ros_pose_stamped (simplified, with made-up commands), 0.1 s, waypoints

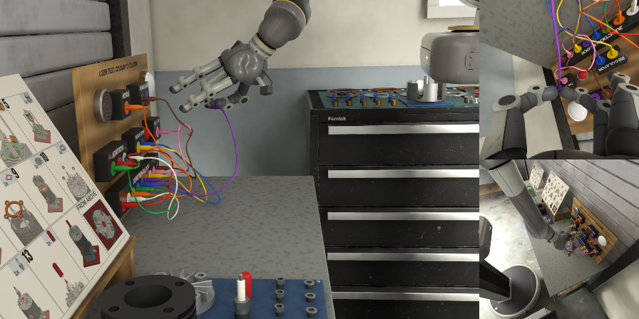R 631 -109 225, 68 -12 -72, 49 81 32, 2, tips 0 -14 159, 30 97 176, 0 11 162, -30 99 175. Base. Camera 275 1131 411, 22 -94 -24, -97 -22 -3
pose: {position: {x: 0.6308, y: -0.1088, z: 0.2253}, orientation: {x: 0.301, y: 0.877, z: 0.056, w: 0.370}}
gripper: {position: 0.0023}
thumb: {thumb_x: 0.0000, thumb_y: -0.0143, thumb_z: 0.1591}
index: {index_x: 0.0303, index_y: 0.0968, index_z: 0.1759}
middle: {middle_x: 0.0000, middle_y: 0.0112, middle_z: 0.1615}
ring: {ring_x: -0.0303, ring_y: 0.0990, ring_z: 0.1749}
base: {forward: 0.0000, left: 0.0000, turn_left: 0.000}

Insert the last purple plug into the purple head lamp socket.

pose: {position: {x: 0.6452, y: -0.1035, z: 0.2299}, orientation: {x: 0.252, y: 0.892, z: 0.082, w: 0.367}}
gripper: {position: 0.0000}
thumb: {thumb_x: 0.0000, thumb_y: 0.0095, thumb_z: 0.1415}
index: {index_x: 0.0303, index_y: 0.0964, index_z: 0.1761}
middle: {middle_x: 0.0000, middle_y: -0.0255, middle_z: 0.1302}
ring: {ring_x: -0.0303, ring_y: 0.0987, ring_z: 0.1751}
base: {forward: 0.0004, left: 0.0000, turn_left: 0.000}
